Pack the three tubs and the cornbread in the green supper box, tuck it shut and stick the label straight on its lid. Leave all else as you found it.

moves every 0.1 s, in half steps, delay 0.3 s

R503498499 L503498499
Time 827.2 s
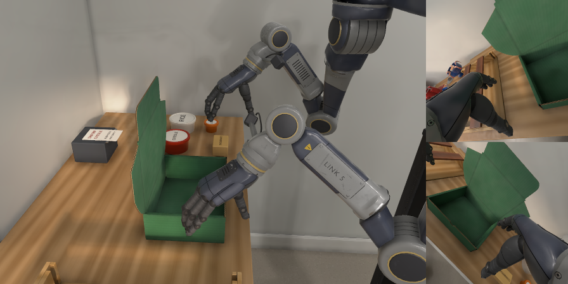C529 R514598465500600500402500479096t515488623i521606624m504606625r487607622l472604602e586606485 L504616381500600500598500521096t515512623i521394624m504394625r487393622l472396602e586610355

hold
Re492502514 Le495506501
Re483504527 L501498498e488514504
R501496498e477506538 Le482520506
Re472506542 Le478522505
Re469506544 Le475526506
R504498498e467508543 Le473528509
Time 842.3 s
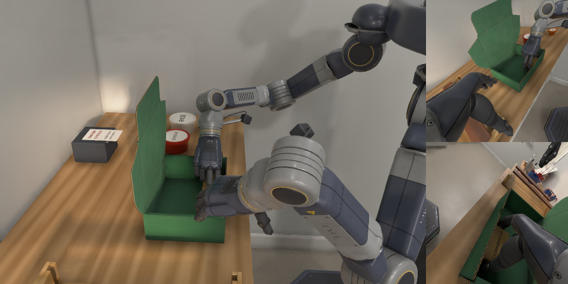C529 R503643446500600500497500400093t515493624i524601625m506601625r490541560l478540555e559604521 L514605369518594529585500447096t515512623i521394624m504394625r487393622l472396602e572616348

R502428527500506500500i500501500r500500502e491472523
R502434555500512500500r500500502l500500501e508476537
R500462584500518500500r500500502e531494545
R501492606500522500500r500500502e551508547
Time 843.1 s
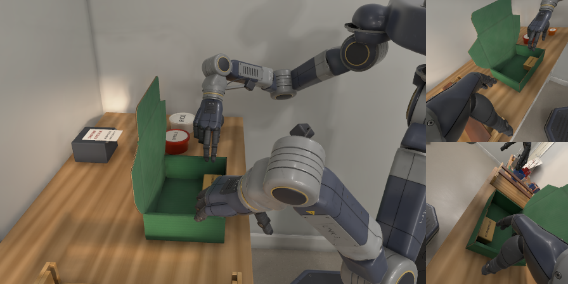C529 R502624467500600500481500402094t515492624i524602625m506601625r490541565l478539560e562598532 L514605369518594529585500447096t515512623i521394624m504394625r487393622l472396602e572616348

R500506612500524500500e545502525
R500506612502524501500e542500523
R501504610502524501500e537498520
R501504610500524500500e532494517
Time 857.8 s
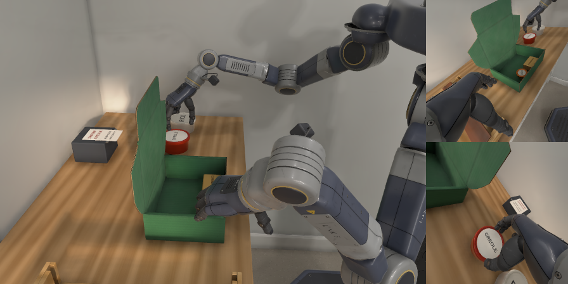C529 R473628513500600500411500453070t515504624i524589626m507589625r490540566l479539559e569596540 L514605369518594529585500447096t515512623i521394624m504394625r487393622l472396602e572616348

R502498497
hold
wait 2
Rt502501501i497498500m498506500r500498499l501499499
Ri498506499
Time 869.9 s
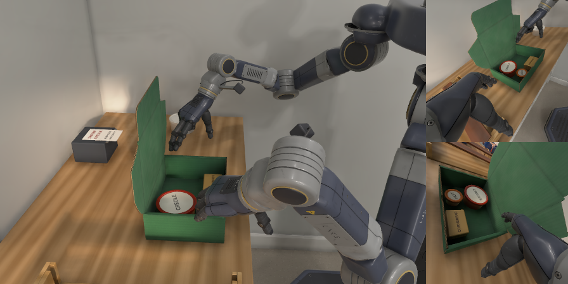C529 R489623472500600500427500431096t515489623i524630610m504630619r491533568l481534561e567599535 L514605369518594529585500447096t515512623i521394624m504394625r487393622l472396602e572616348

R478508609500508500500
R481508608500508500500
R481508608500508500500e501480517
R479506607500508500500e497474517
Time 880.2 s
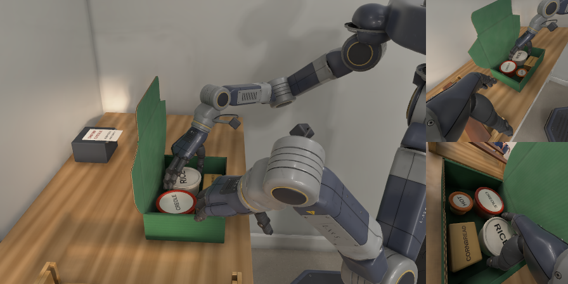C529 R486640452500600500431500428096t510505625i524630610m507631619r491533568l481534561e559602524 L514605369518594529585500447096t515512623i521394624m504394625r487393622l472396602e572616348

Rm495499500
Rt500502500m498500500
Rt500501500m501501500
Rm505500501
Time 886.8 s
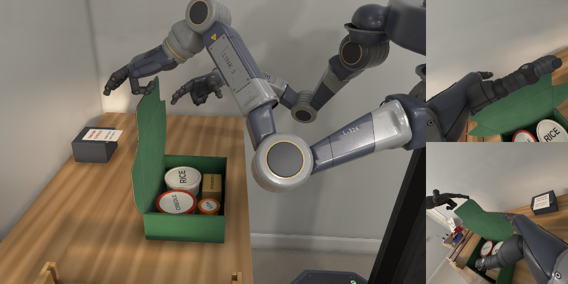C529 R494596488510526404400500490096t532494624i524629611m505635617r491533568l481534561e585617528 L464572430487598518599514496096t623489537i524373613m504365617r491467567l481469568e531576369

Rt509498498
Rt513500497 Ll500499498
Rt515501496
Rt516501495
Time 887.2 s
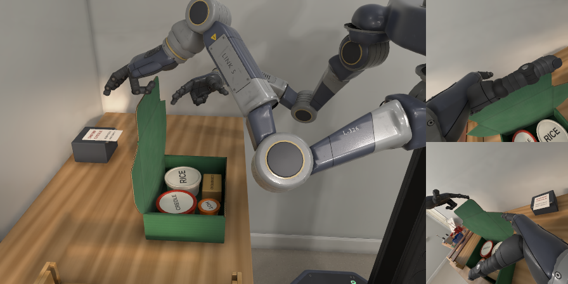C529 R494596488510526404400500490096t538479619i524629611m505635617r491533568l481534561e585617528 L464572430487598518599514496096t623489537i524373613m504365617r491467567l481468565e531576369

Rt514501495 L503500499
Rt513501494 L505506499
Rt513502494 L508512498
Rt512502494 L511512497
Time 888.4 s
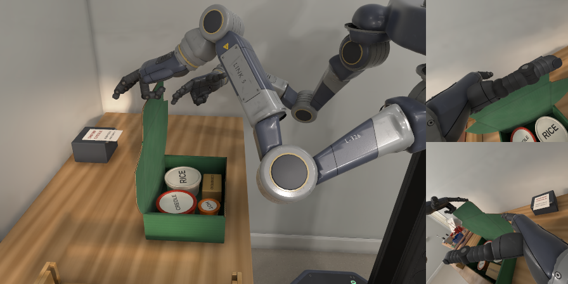C529 R494596488510526404400500490096t587484597i524629611m505635617r491533568l481534561e585617528 L470575430482597518598519496096t623489537i524372612m504365617r491467567l480467562e533582367

Rt507503493 L525552497503502518500r501499503
Rt508504492 L520562498504502516500r501498505
Rt508504491 L511566497507500516500r501498506
Rt507504490 L508554498507500519500r500498504l501500500
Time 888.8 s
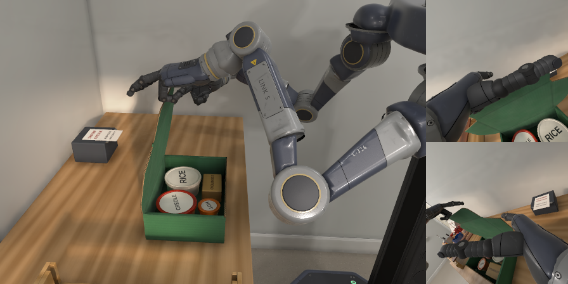C529 R494595488510526404400500490096t597487588i524629611m505635617r491533568l481534561e584616528 L477576429466592517593535496096t623489537i524372612m504365617r490468566l480466562e538589362

Rt508504489 L511548497504500521500r499499501
Rt506505491 L509544496503500523500r499501496
Rt505504492 L504540498504500521500r498502493
Rt505504491 L497538498504502521500r498501493e556540492
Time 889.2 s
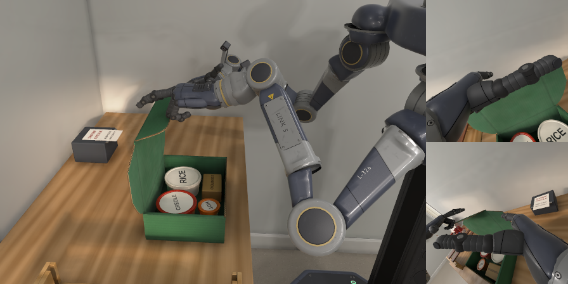C529 R493596488510526404400500490096t606492577i524629611m505635617r491533568l481534561e584616528 L479587429452586519587549496096t623489537i524372612m504365617r491466571l481466562e548603358

L489536498502502520500r499501493e553534494
Rt504504492 L487534499503500518500r500501495e547530503
Rt504505490 L488528500503500518500r501501498
Rt504505489 L493520500502500513500r502501502
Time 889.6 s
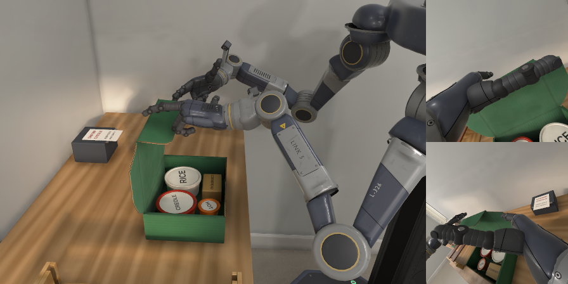C529 R494595488510526404400500490096t614498565i524629611m505635617r491533568l481534561e584616528 L480595429438576520577563496096t623489537i524372612m504365617r490467566l480466561e561614356

Rt504505490 L497508498r502500506
Rt502504492 L503476495503502495500r501499508
Rt502504491 L510442492506504487500r499498507
Rt502504491 L516420489507506481500r498497504e432444477
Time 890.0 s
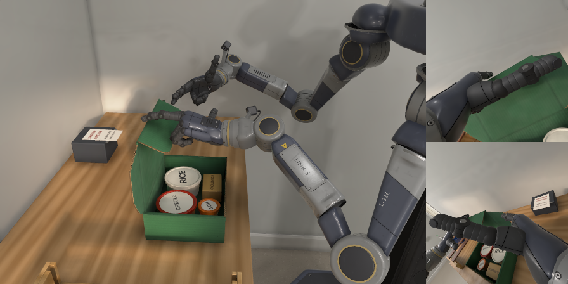C529 R494596488510526404400500490096t619503554i524629611m505635617r491533568l481534561e585616528 L477600429430568520569572497096t623489537i524372612m504365617r491468563l480466561e569619357

R499498497t501503495 L517414484509508477500r497498499e428434475
R485498498493502500500t501502497 L507436474514512478500r497500495
R469498500488502500500 L497464463520514479500r500501495
R461498499487502499500 L489478453524514480500r501501496
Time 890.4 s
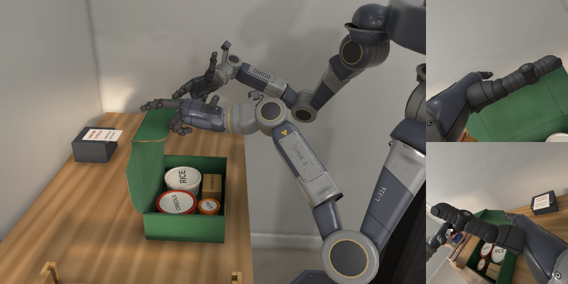C529 R493596488510526404400500490096t623509541i524629611m505635617r491533568l481534561e585616528 L479590428436573524575566498096t623489537i524372612m504365617r491466572l481466562e561613354

R459498498484504500500t500500499 L485484451526514481500
R461498495487504499500 L484486453526514481500
R462498493491502499500e474486501 L486486454524514480500
R462498489493502500500e474484501 L488486455524514480500
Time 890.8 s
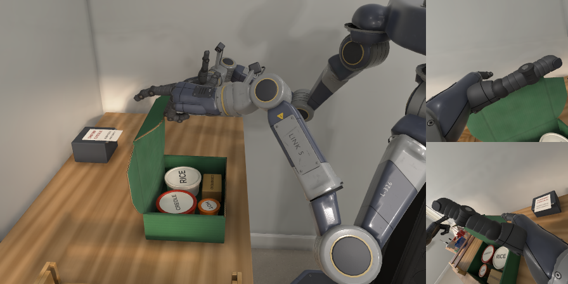C529 R487595488509518402400500491096t623511538i524629611m505635617r491533568l481534561e581615528 L479580421452578540584554498096t623489537i524372612m504365617r490466569l480466561e557605347

R464500485495502501500 L487488457526514481500
R466500479497502501500 L485492456526514481500
R467498478 L485496456526512481500
R467498478 L484506460528512482500e506502494
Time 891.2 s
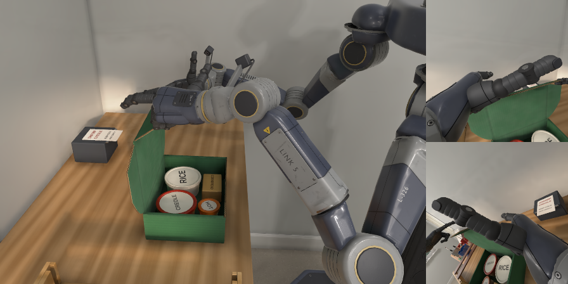C529 R478595487507510401400500493096t623511537i524629611m505635617r491533568l481534561e575613527 L476577411468574559591541498096t623489537i524372612m504365617r490467568l480466561e560603341

R470498480 L483518462529510483500e509508501
R484498488 L483524462531510484500
L484526465528510484500
R503500499 L483524466528510484500
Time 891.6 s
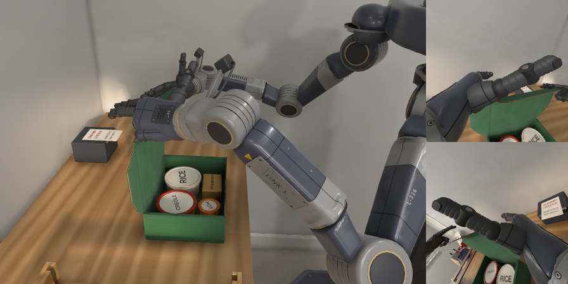C529 R470595482506509401400500493096t623511537i524629611m505635617r491533568l481534561e568610525 L473576403485564576596528495096t623489537i524372612m504365617r490467568l480466561e561602339

L483524466528510484500
L484526465528510484500
R503498499 L485528467529508483500
L486536477529508483500
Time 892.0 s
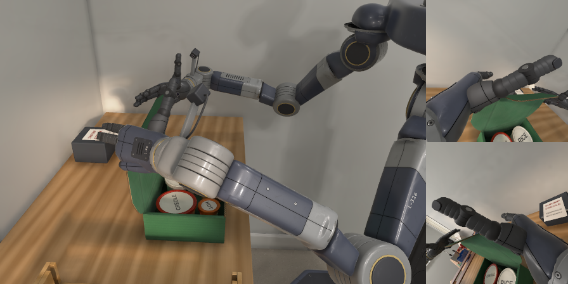C529 R467595480506509401400500494096t623511537i524629611m505635617r491533568l481534561e566609524 L469581395498546589598517493096t623489537i524372612m504365617r490467568l480466561e562604341

L487544490527508483500
L488546500523506486500
L492540505519506488500
L496524502
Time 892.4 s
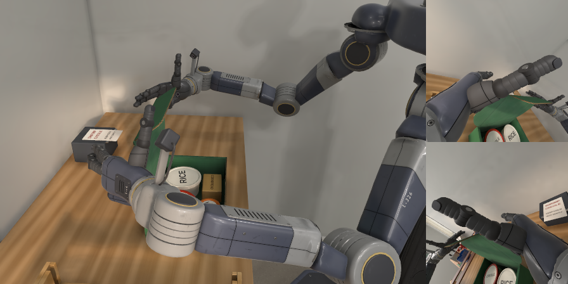C529 R467595480506509401400500494096t623511537i524629611m505635617r491533568l481534561e566609524 L466586388508526596599508490096t623489537i524372612m504365617r490467568l480466561e560605344

hold
L503498502500500500500
L503498502
hold
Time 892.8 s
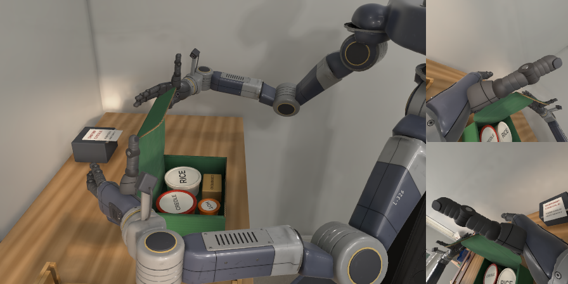C529 R467595480506509401400500494096t623511537i524629611m505635617r491533568l481534561e566609524 L464595388515509598599500485096t623489537i524372612m504365617r490467568l480466561e557606348

hold
R502500501
R501498503 L502498501
hold
L502498501
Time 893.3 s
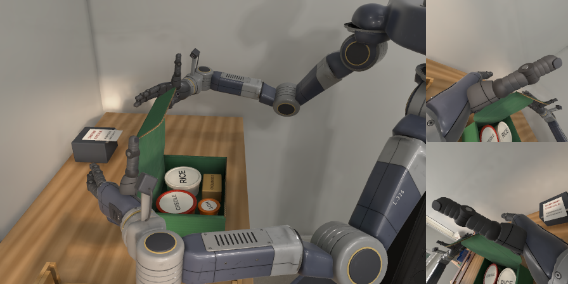C529 R467595480506509401400500494096t623511537i524629611m505635617r491533568l481534561e566609524 L463595388515509598599500485096t623489537i524371612m504365617r490467568l480466561e557606348

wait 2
R505500491 L505498510
R509500482 L509498520
R512498477 L513498524e509510501
R514498478 L514498523
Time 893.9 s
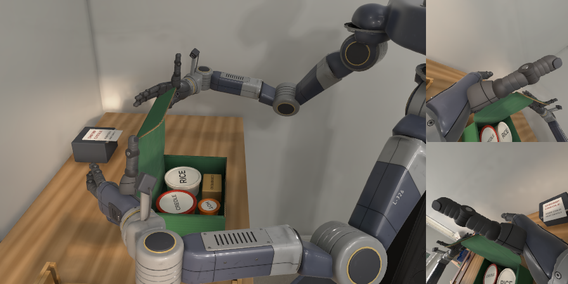C529 R467595480506509401400500494096t623511537i524629611m505635617r491533568l481534561e566609524 L463595388515509598599500485096t623489537i524371612m504365617r490467568l480466561e557606348

R515498483 L517498515
R519498488 L520500510
R525498485 L526500511r500501499
R532498482r499501500 L531500514r501501499
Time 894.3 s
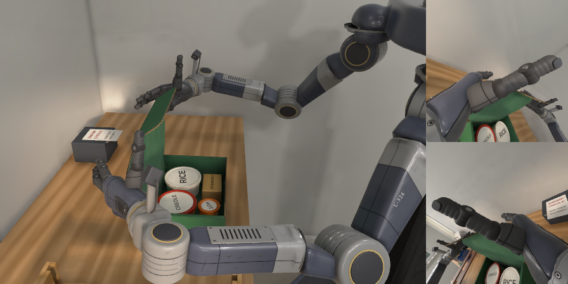C529 R469595476506509401400500494096t623511537i524629611m505635617r491533568l481534561e568611523 L465595393515509598599500485096t623489537i524371612m504365617r490467568l480466561e559608349

R536498475498500499500 L538498518
R540498468498500499500r498501501 L543498526503500499500r500499502
R542498458499502502500r498501501e533522488 L545498537503496499500i500499499r499498504
R537500455499506502500r499501502 L543500540500494500500r498497505
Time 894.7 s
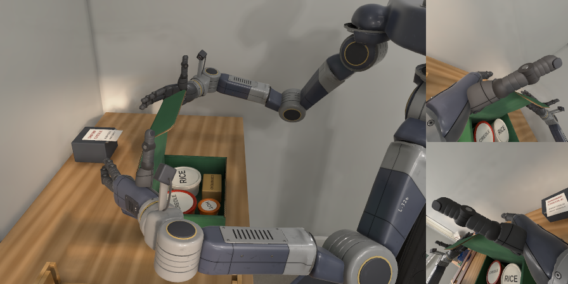C529 R473595475504509401400500496096t623511537i524629611m505635617r491533567l481534561e572614523 L469595394513509599599500487096t623489537i524371611m504365617r491468566l480466561e564612349

R529502457498510499500 L534502537500490500500r498497505
R520502459498512499500r501501501 L524502538503486499500i500497498
R515500460498512499500r501501500 L518502539503486499500r499499501
R511500460500514500500r502500499 L516502540500488500500r500501498
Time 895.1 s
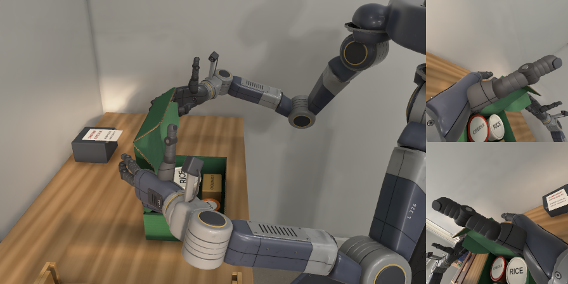C529 R481595469500509400400500500096t623511537i524629611m505635617r490533567l480534562e581619520 L478595399509510599600500491096t623489537i524372612m504365617r491467568l480466562e572618352

R512502458501512503500i501501499m499499500r501499498 L515502542501488503500i501498498r501503495e525518520
R514504454499510506500i502501499r500499498 L519504542501490505500i502499499m501502501r502502495e529516522
R517506461499506506500i503501499m499498500r499499498 L520506533500494507500m501501501r502502495
R523508470500502507500i503501499m500499500r497499500 L524508526500498507500
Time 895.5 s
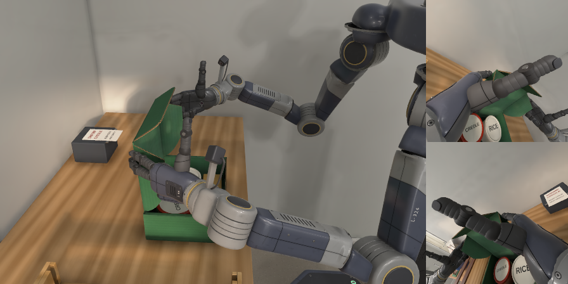C529 R483595463490509401401500510096t623511537i524631610m504636616r491534568l481534562e587624515 L481595405499509600600500501096t623489537i524369610m504365616r490466570l480466562e580624358

R529512475500496507500r497499501 L531510521500502507500m500500501r500501498
R534514479500492507500m501499502r497500502 L536514517500506507500i502502502m499501501r498499502
R539520482502492508500m500498503r499501502 L539520517499508509500m498503502r498498504
R542526481503492511500m499495504r500502501 L543526514498510511500m498505503r499499503
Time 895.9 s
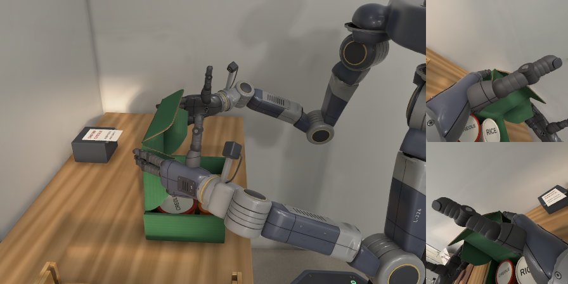C529 R485596457479508403402496521096t623511537i524636606m504635616r491533566l481534562e593628508 L483596410488508599599504511096t623489537i524364606m505365616r492468565l481466562e587628363

R540530480503492511500m497491506r502502501 L541530513498508511500m497508505r499499503
R535532481502492508500m495488507r502502500 L536532515499508509500m496510506r499499502
R532534482500490507500m494488506r503501499 L532532513500510507500m494511506
R529534483500490504500i500499500m493490505r502500498 L529534510500510507500i500502502m495511506
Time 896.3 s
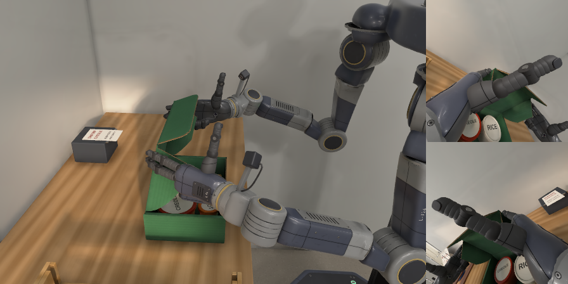C529 R492599456477507403403489522096t623511537i527637605m506638615r489532568l480534562e602631500 L489599411486507599598511513096t623489537i527363605m505362615r491467566l480466562e595630371

R530534490501488505500i501501499m496494503r500499498 L528534503500510507500i501500500m497507503r500499500
R529536494502486508500i502502498m498499500r498497498 L531534500499514506500m500501501r501500499
R525534497503484507500m501504498r497497499 L526532499498516508500m503494497r501501498
R522528499503484507500m504509495r497498501 L521530496498516508500m506491495r500501497
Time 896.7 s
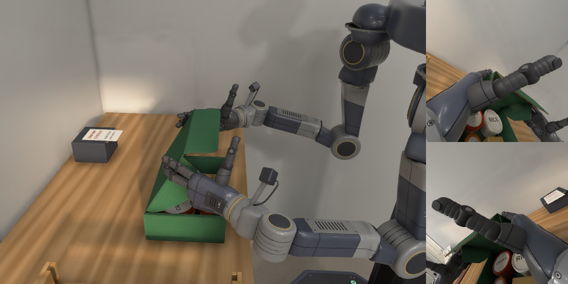C529 R499606455478506403404480520096t623511537i527633608m502630619r493534567l481534562e609632491 L497606412488506599597520511096t623489537i527366607m501370619r490467568l480466562e602632378

R518522501504484505500m507508495r497499502 L515524495497514505500m507490493r500502497
R512518503503486502500m507507495r498501502 L512516496496512502500m505492494r499501497
R509510501502492501500m504502499r499503502 L508508498497508501500m499499499r499501499
Ri501502498m498497502r501504501 Lm496504503r498500500
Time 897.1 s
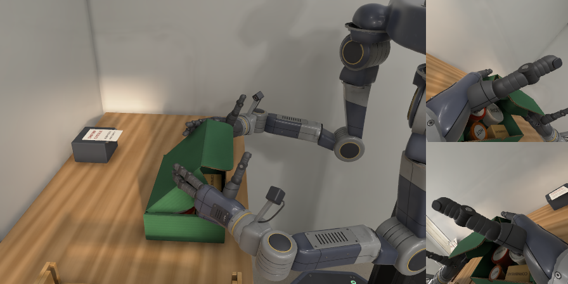C529 R504612455487507401404474511096t623511537i528633608m503635616r490531566l480534562e611632488 L502613411496507600596526502096t623489537i528365607m505365617r491467567l481466562e603632379

Rm495494504r502504500 Lm496506504r498499502
Ri502501499m494493504r502503499 Lm497504503r499498503
Rm492491505r502501498 Lm496506504r500497503
R501500498m492490506r501498498 Lm496508505r501497503
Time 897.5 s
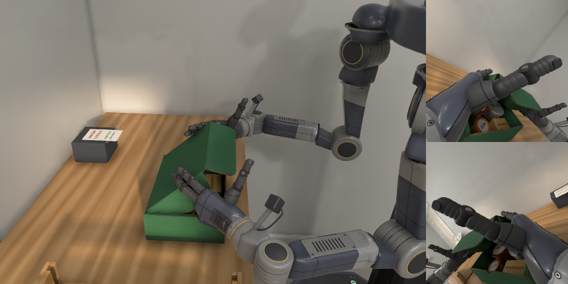C529 R506615456492509401404472505096t623511537i529634607m509641613r489533568l480534562e610632490 L504615410502509600596527496096t623489537i528365607m508360613r491468566l480466562e601632378

Rm492491505r500496499 Lm496508505
Rm495495504r498495498 Lm498505504r501500500
Rm499500501r498496500 Lm501501502r501502498
Rm504505498r497497501e497502493 Lm504496498r500503496
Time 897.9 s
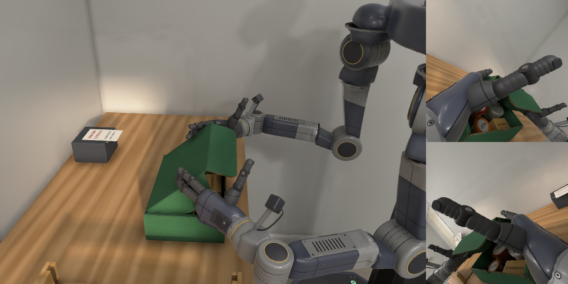C529 R506615456492509401404472505096t623511537i531635607m503634617r492536567l481534562e609632490 L504615410502509600596527496096t623489537i528365607m503365617r490466568l480466562e601632378

Rm508509494r497501502 Lm506493495r499504496
R505496499501498498500m510509493r498504502 L503498502499502502500m506492494r498503495
R507484511504498500500m506505495r500505502 L503498499496502502500m501498498r497502497
R512474519509496501500m499498501r501505502 L502498497493502500500m497502501r498499499
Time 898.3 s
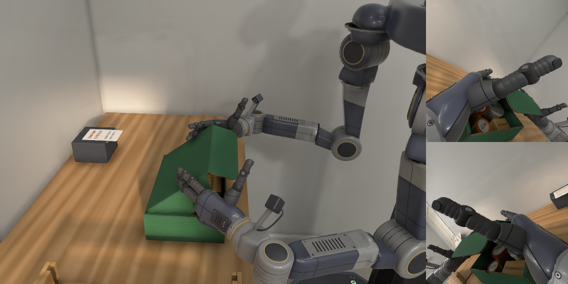C529 R506615456492509401404472505096t623511537i531635606m501632619r491529567l480534562e609632489 L504615410501509600596527496096t623489537i528365607m503368619r492467568l481466562e601632378

R517468518513496501500m495496503r502505500 L502498497488504500500m494505503r499497501
R528466512517496503500m495496503r501501498 L500498496487504502500m492507504r500495502
R543464503518496504500r500498498 L501498494487502502500m492508505r501495502
R560464494520498505500 L502500497487502499500m494507504r501496503
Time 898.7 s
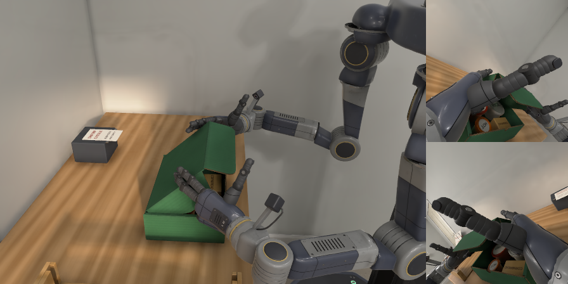C529 R507613457494511401404472503096t623511537i531635606m510640613r490533569l480534562e608632490 L504615410503511599596528494096t623489537i528365607m508362615r490470565l480466561e600632377

R573466488524498507500r500498499 L502504497487502499500m497504503r501500501
R576474483525498506500 L504506498487502499500m501500500r500502500
R565486478522498506500e533494473 L504508498487500499500m505496498r500503499
R553500467522496506500e537492478 L504510498487500499500m507494496
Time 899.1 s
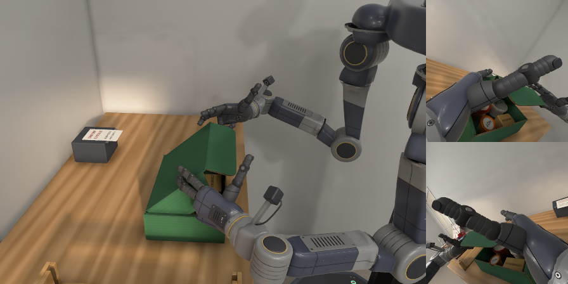C529 R515606459496524403405470497096t623511537i531635606m504635616r491535568l481534562e611632487 L504615408505521598595528489096t623489537i528365607m501368618r490465567l480466562e598631374

R544518447522496506500 L504510498486502501500m507494495
R534530436519496507500 L505508499486502501500m502496497
R526536441513496506500 L505504499488502500500m496500500
R515540460510498503500 L504504500490502501500i500501500m491505503
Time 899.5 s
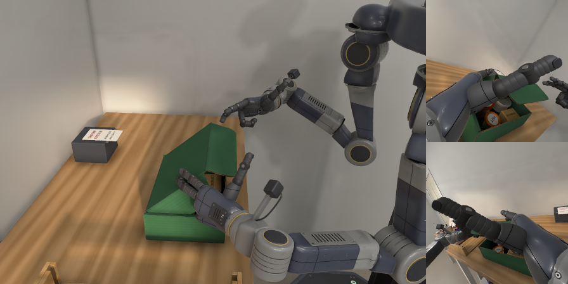C529 R531603454495543410407466489096t623511537i532635606m504635616r491533568l481534562e619631480 L504617408506532594595527485096t623489537i528365607m507364616r491467568l481466562e598631372

R503540483 L504502500490502501500i501501500m491511506
R495536497 L506502501490502501500m491512507
R490534501 L506502501492502502500i502498498m493510506
R489532503m499499501 L505502499492502502500m496507505
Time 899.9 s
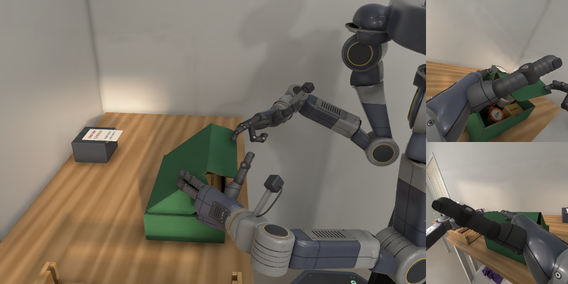C529 R536611442495553415408464483096t623511537i532635606m504635616r491533568l481534562e630627474 L505619407507541591595526481096t623489537i528365606m506362614r491467567l481466562e597631371

R492528502 L505502499490502501500m502504503
R495524501m497500500 L507500500490502501500m507500501
R495522501m495501500 L507500500491502499500m509497498
R492520502m494501499 L507500500491502499500m509493495
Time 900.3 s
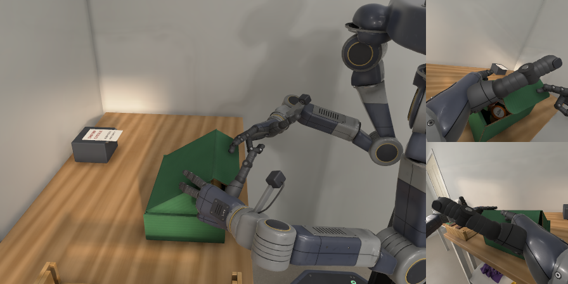C529 R535618442495553416409463483096t623511537i532635606m505635617r491533568l481534562e632626474 L506619407507547588594526478096t623489537i529368609m499369618r491467567l481466562e596631370

R492518502m492501500 L507500497490502501500m502496497
R492518502m491500499 L508498498489502503500m497499499
R492520502m491500499 L508500498487504502500
R493520503 L508502498488504500500m497501501
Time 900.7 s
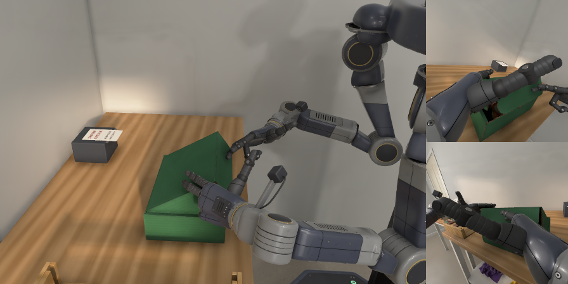C529 R533624442494553415409463483096t623511537i532635606m505635617r491533568l481534562e631626474 L507620406509554584594524475096t623489537i530367608m508366617r491467567l481466562e596630370

R493520503m495503497 L508502498487504502500e498496487
R495520501m499505496 L509502496486504503500
R497518501m502506496 L509502496486504501500
R501516503m505506496 L510502499487504499500
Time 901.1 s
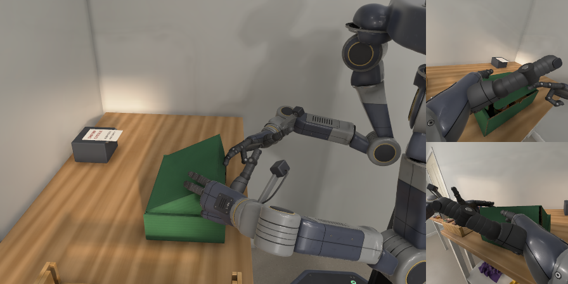C529 R531628442495553416409463482096t623511537i532635606m501633618r491533568l481534562e630627475 L509621405510561578593523470096t623489537i530367608m505365616r491467567l481466562e595630369

R503514502m505503499 L511504502487504499500m499503501
R504514500m502500501 L512504500487502499500m499506503
R504514500m497498503 L512504500489502498500m498509505
R503514499m493498503 L512504500489502498500m498512507
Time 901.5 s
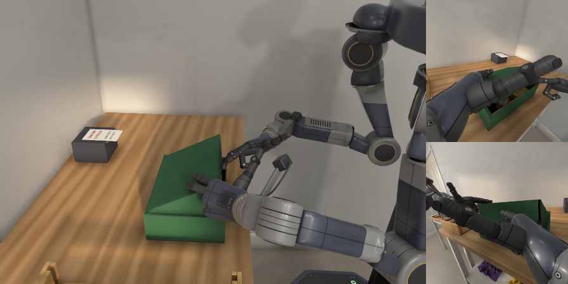C529 R531631442494553415409463483096t623511537i532635606m504636615r491533568l481534562e631627474 L510621404511568572592521466096t623489537i530367608m505363615r491467567l481466562e595629366

R503514499m491499501 L511504502488500497500
R506506501m491502497 L510504503489500495500m500510506
R511492505m492504495 L508506502489500495500
R516480508503502499500m496504495 L508506502486500496500m502505504
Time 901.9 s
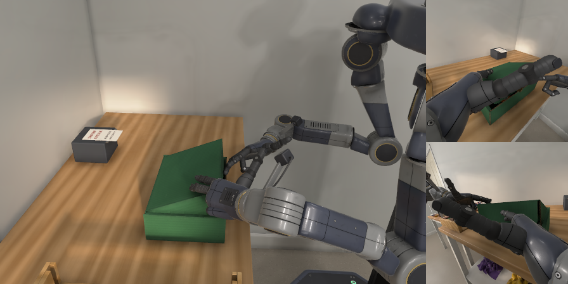C529 R531635442494553416409463483096t623511537i532635606m506632619r491533568l481534562e631626474 L512623404513575565591516463096t623489537i530367608m503365616r491467567l481466562e594629366

R517470510504504500500m502507494 L509506505484500495500m502504504
R515464509506504501500m508508495 L508508507485500493500m501503503
R508462510510504503500m506502500 L506510509487500494500m500503502
R501462510513506506500m503498502 L505512508489500495500m500502501
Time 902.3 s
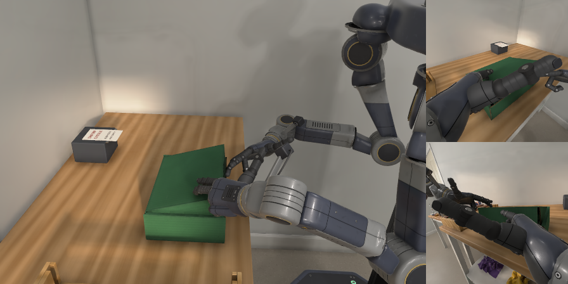C529 R533634443494554416408464483096t623511537i532635606m497632617r491533568l481534562e633625472 L514624404514581557592511462096t623489537i530366608m504366617r491467567l481466562e594629365

R497462512515510507500m500496503 L505514508490502497500m499499498
R495460511518512509500 L505516508489502498500i500499499m498497496
R494458510522514511500 L505518508491502499500m498497496
R492460509522516511500e501498498 L503518507492500498500m498499498
